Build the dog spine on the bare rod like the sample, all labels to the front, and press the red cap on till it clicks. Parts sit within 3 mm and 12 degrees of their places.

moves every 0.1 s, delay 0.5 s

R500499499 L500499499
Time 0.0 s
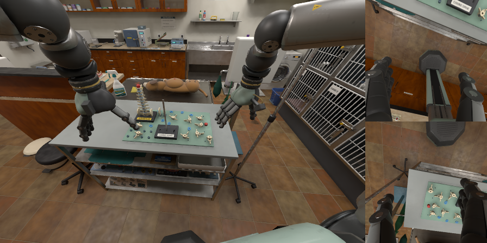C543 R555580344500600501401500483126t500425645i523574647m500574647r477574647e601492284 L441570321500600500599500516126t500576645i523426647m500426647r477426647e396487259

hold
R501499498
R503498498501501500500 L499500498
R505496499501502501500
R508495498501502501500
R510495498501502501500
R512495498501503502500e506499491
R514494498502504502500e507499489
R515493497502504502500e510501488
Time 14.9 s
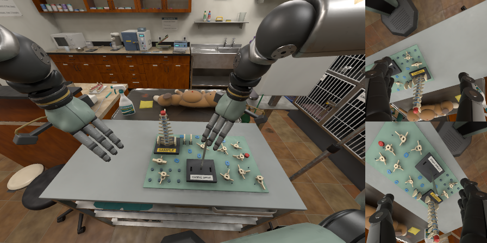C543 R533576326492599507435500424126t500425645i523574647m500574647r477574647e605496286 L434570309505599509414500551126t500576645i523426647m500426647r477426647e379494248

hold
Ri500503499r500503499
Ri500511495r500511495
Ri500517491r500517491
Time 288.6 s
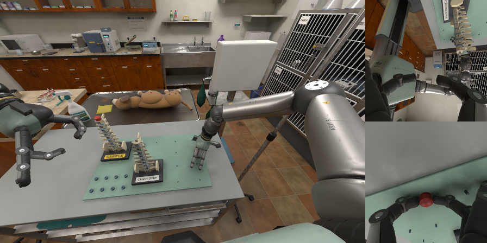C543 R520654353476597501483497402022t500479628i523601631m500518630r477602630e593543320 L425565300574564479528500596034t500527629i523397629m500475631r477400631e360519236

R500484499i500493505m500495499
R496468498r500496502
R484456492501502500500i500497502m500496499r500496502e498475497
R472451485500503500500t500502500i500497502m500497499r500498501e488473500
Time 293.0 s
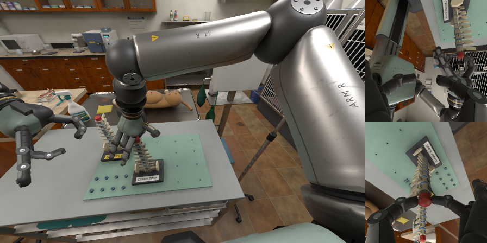C543 R454588323477597510459500409020t500478629i523590638m500516631r477591638e545504313 L425565300574564479528500596034t500527629i523397629m500475631r477400631e361519236

Rt500498500m500501500
Rm500501500
Rt500496500m500503500
Rt500495500i500504497m500507500r500504497
Rt500497500i500508495r500507495
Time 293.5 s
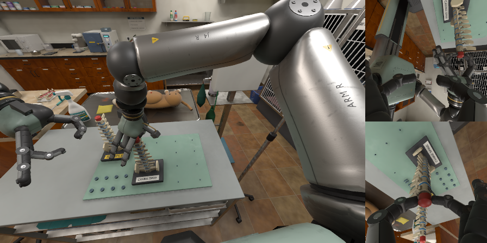C543 R454589323477597510459500409021t500478629i523590638m500516631r477591638e545505314 L425565300574564479528500596034t500527629i523397629m500475631r477400631e361519236

Rt500499500i500508494r500509493
Rt500501500i500507495r500508494
R502499499499500499500i500505496
R502494499496500494500i500504497r500503497
R502488500493500489500i500503498
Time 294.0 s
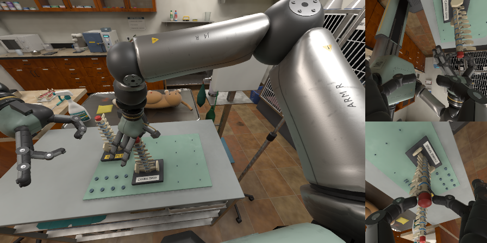C543 R454589323477597510459500409027t500474629i523591638m500519631r477591638e545505314 L425565300574564479528500596034t500527629i523397629m500475631r477400631e361519236

R502486499491500486500e465486481
R502487499491500487500t500502500m500498499e463484476
R501491499494500492500t500505500m500494499
R502496499
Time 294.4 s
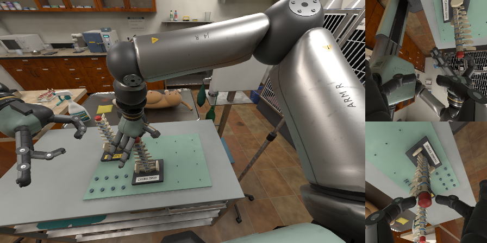C543 R454589323477597510459499409033t500474629i523600631m500524631r477601630e545505314 L425565300574564479528500596034t500527629i523397629m500475631r477400631e361519236

Rt500504500m500495500
Rt500503500m500495500
Rm500496500
Rt500503500m500495500
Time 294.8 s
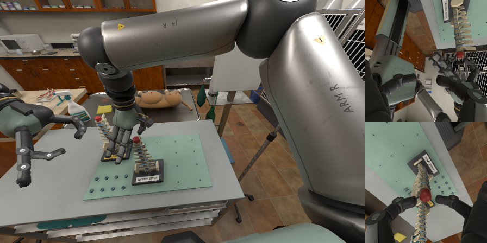C543 R455585322496600497459495409032t500474629i523602630m500524631r477598633e532499306 L425565300574564479528500596034t500527629i523397629m500475631r477400631e361519236

Rt500504500m500495500
Rt500504500m500495500
Rt500504500m500495500
Rt500504499m500495500
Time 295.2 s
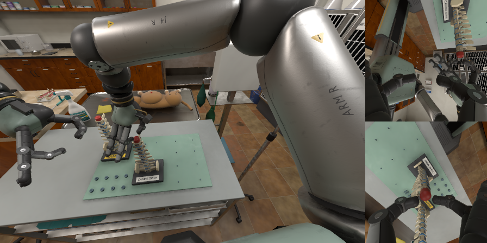C543 R455584322498600495459494409021t500479629i523601630m500518630r477598633e530499305 L426565300574564479528500596034t500527629i523397629m500475631r477400631e361519236

Rt500504499m500495500
Rt500505499m500495500
Rt500504500m500496500
Rt500504500
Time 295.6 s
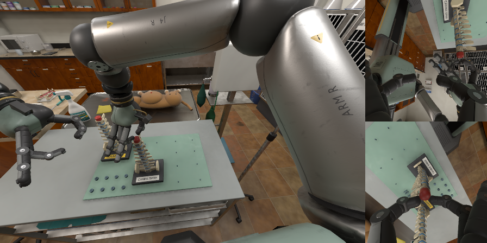C543 R455584322498600495459495409013t500482629i523601630m500512630r477598633e530499305 L425565300574564479528500596034t500527629i523397629m500475631r477400631e361519236

Rt500504500
R502500499t500505500
R502503499t500505500
R502506499t500500499m500498499
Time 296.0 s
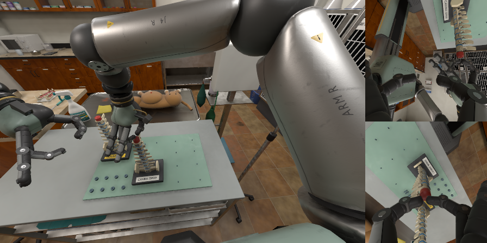C543 R455584322498600495459495409003t500486629i523601630m500507630r477598633e530499305 L425565300574564479528500596034t500527629i523397629m500475631r477400631e361519236

R501508499t500501498i500499501m500495497r500503498
R501507499t500503497i500498502m500491495r500501499
R502509499t500510494i500496503m500482488r500499500
R502511499t500515490i500494505m500475481r500496503
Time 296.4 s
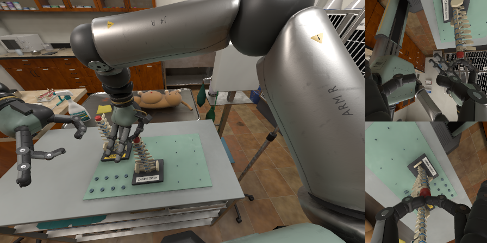C543 R455584322498600495459495409000t500490629i523601630m500505631r477598633e530499305 L426565300574564479528500596034t500527629i523397629m500475631r477400631e361519236

R501513499t500516491i500493505m500475481r500494505
R501514498i500494505r500493505
R501514498t500515492i500493505m500476483
R501512498i500493504r500494504
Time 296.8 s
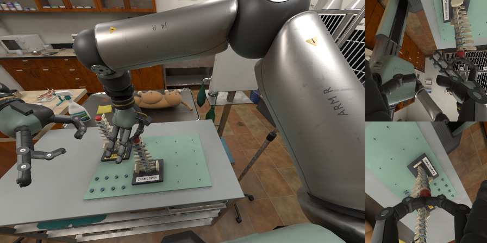C543 R455586323498600495459495409000t500491627i523600631m500504629r477599633e530500306 L425565300574564479528500596034t500527629i523397629m500475631r477400631e360519237

R501506498i500495503r500493504
R501499498t500514492
R501494498t500510495i500504498m500483489r500500499
R501491498t500503499i500510493m500495497r500511493
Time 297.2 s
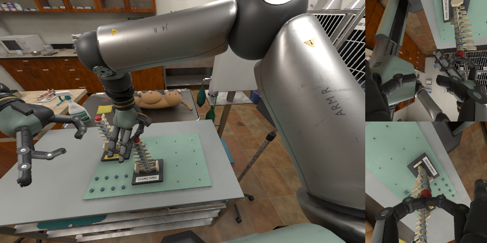C543 R454587323497600496458495409000t500492625i523593637m500504628r477592638e530501307 L425565301574564479528500596034t500527629i523397629m500475631r477400631e360519237

R502492497t500495502i500514489m500508501r500513491
Rt500490502m500513501r500513491
Rt500488502i500509492m500515501
Rt500486501i500506495m500514501
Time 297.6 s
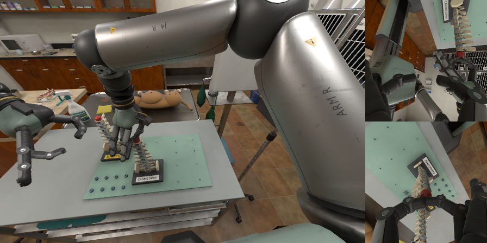C543 R455586323498600495459495409000t500492626i523587640m500503629r477586641e530500306 L425565301574564479528500596034t500527629i523397629m500475631r477400631e361519237

Rt500488501i500503498m500512500r500504496
Ri500504496
Rt500495501i500502498m500504500r500502498
Rt500497500r500504496
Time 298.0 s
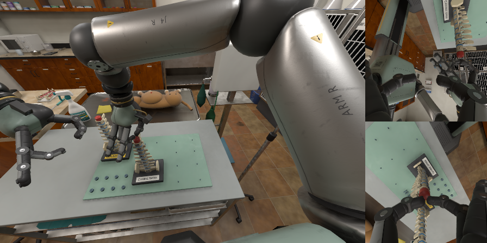C543 R455584322498600495459495409006t500487628i523598634m500511630r477597634e530499305 L426565300574564479528500596034t500527629i523397629m500475631r477400631e361519236

Rr500504496
hold
hold
R501500499
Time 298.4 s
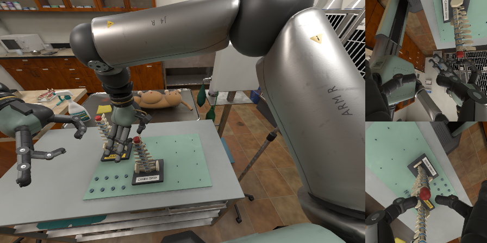C543 R455584322498600495459495409031t500475629i523601630m500524630r477599632e530499305 L425565300574564479528500596034t500527629i523397629m500475631r477400631e361519236

R501506499
R502511499
R502512499
R502509499
R502505499
hold
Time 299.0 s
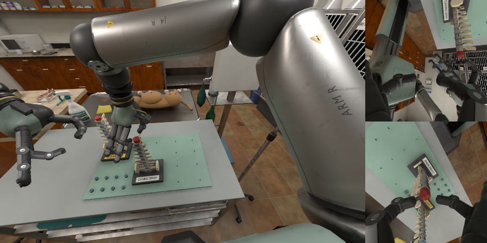C543 R455584322498600495459495409034t500473629i523603629m500525631r477599632e530499305 L425565300574564479528500596034t500527629i523397629m500475631r477400631e361519236

hold
hold
Rt500504500m500497500r500504497
Rt500508500m500493500
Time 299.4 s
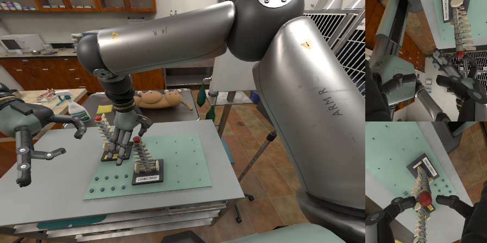C543 R455589322498600495459495409034t500473629i523603629m500525631r477599632e530502307 L425565300574564479528500596034t500527629i523397629m500475631r477400631e361519236

Rt500511500m500490500
Rt500501499i500499501m500498499r500501499
Rt500500499i500495504m500499499r500497502
Rt500501499i500494505m500498499r500495504
R501498498t500502499i500494505r500494505
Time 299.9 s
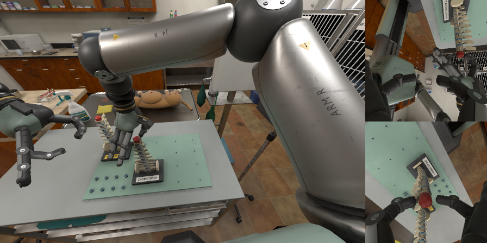C543 R455589322498600495459495409034t500473629i523603629m500524631r477599632e530502307 L425565300574564479528500596034t500527629i523397629m500475631r477400631e361519236

R501496499i500494505r500494505
R501495499t500503499i500494504m500498499r500494505
Ri500496503r500496503
Rm500498499
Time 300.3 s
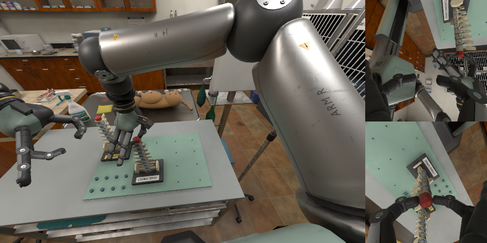C543 R455589322498600495459495409023t500478629i523602630m500519630r477601630e530502307 L425565300574564479528500596034t500527629i523397629m500475631r477400631e361519236

Ri500498501r500500499
Rr500499500
R502496499m500498500r500499501
R502488498
